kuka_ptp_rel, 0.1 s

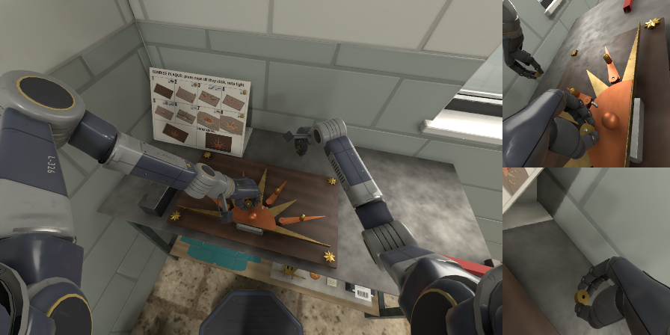R joints 26 42 -45 72 19 -65 15, 638 -188 93, 4 0 -100, 100 6 4, 16, tips 15 30 124, 24 62 126, 6 60 125, -10 43 56, -22 42 50. L joints 19 94 -139 96 14 -7 83, 427 10 53, 2 -3 -100, -42 91 -4, 11, tips 20 -35 123, 24 -58 124, 6 -64 125, -10 -42 56, -22 -41 51. Torso joints 628. Base. Head 0 53. Camera 108 0 681, 60 0 -80, 0 -100 0

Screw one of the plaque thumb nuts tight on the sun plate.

R: PTP_REL {A1 -0.05, A2 0.07, A3 0.02, A4 -0.20, A5 0.07, A6 0.10, A7 -0.04}
R: GRIP(1.2)
L: PTP_REL {A1 -1.59, A2 0.02, A3 -1.02, A4 -4.73, A5 -2.96, A6 9.98, A7 -3.17}
L: GRIP(0.0)
L: SET_index({index_x 0.5, index_y -2.1, index_z 1.5})
L: SET_middle({middle_x 0.1, middle_y 1.5, middle_z -1.2})
